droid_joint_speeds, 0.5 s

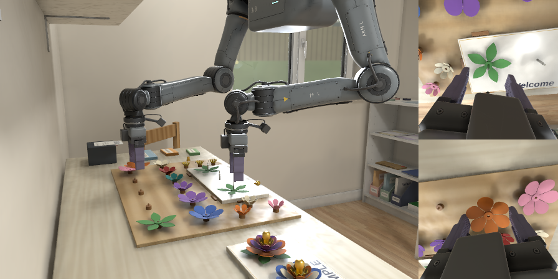R joints 15 -2 -13 72 -23 -86 33, 492 -117 77, 0 0 -100, 7 -100 0, 77. L joints -21 15 -34 112 10 -86 10, 237 113 76, 1 0 -100, -29 -96 0, 72. Torso joints 714. Base. Camera 657 1014 381, -34 -92 -20, -94 35 -1

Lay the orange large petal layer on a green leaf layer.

[-0.60, 0.10, -0.09, 0.73, 0.01, -0.12, 0.13, 0.18, 0.48, -0.32, -0.03, -0.46, 0.14, -0.12, 0.24, 0.30, 0.000, 0.000, 0.000, 0.000]
